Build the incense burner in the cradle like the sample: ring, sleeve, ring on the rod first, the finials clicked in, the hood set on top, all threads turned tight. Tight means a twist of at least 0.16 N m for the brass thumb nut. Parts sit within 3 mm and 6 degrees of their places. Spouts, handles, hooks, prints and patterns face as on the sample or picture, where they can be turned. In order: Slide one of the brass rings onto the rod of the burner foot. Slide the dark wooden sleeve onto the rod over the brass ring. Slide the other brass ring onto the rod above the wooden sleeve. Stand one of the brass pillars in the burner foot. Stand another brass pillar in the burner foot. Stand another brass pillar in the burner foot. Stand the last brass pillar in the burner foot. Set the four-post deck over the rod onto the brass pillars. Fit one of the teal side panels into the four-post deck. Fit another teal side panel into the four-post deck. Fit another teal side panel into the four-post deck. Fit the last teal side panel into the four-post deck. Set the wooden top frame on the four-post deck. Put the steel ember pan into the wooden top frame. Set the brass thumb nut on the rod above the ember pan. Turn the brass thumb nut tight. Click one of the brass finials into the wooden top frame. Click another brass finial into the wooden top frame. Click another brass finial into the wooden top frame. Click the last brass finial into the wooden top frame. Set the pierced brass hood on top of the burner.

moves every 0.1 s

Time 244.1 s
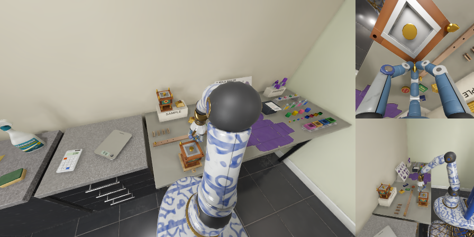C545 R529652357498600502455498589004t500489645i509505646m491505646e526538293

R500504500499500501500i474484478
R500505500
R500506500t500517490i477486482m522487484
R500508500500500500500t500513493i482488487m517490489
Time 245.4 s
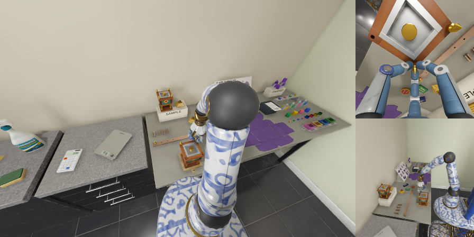C545 R528654358497600501456497590007t500488646i510506646m490506645e526538295

R500513500t500510495i486492492m513492493
Rt500511495i485491492m514492492
Rt500512494i484491491m515491491
Ri483490490m516490491
Rt500513494i482490490m517490491
R499510500t500514494i481489489m518489490
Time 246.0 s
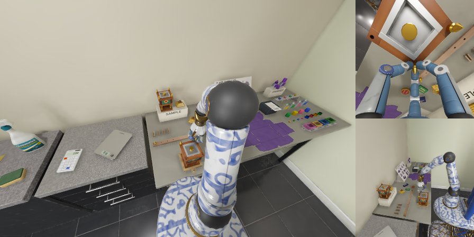C545 R529654358497600502456497590007t500488645i510506645m490506645e526539295

R499504500t500515493i480489488m519489489
R500499500t500516492i479488487m520488487
R500499500t500517491i478487486m521488486
Rt500518490i477487485m522487485
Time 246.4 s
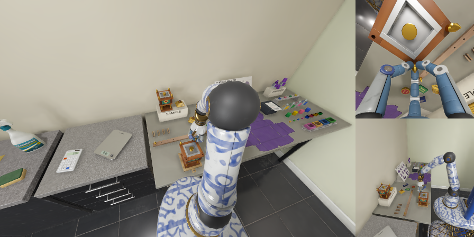C545 R529653357497600501456498590006t500489646i510505646m491506645e526538294

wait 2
R500500500
R500499500t500515491i480488486m519489487
R500499500t500511495i485491491m514492492
R500499500t500507497i490494494m509495495
Rt500504498i493496496m506496497
hold
Rt500504498i494497497m505497497
R500500500t500502499i498499499m502499499
Rt500500499i500501500m500501500
R500501500t500499500i501501500m499501500
Rt500498500i501501500m499501500
Rt500498500i502501499m498501499
